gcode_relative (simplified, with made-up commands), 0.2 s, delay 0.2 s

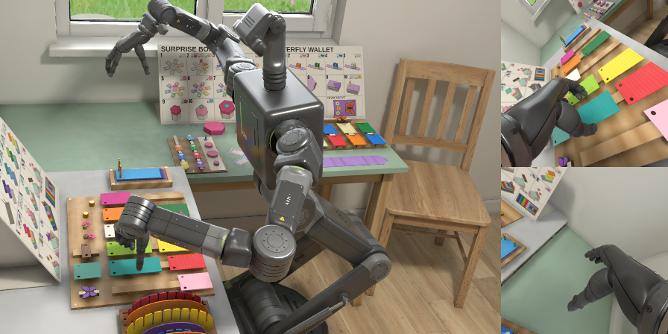R 368 -429 255, 0 0 -100, 100 0 0, 96, tips 15 -12 123, 21 106 124, 4 106 125, -13 107 122, -28 104 102. L 462 239 48, 0 -1 -100, 8 100 -1, 63, tips 15 -8 125, 24 -86 126, 6 -86 125, -10 -40 66, -22 -39 59. Base. Camera 711 1493 1060, -33 -80 -50, -94 33 10

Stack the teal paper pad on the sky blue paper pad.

T2 G91 G1 X-0.4 Y0.2 Z-11.6 A0.0 B0.0 C0.0 S62.9
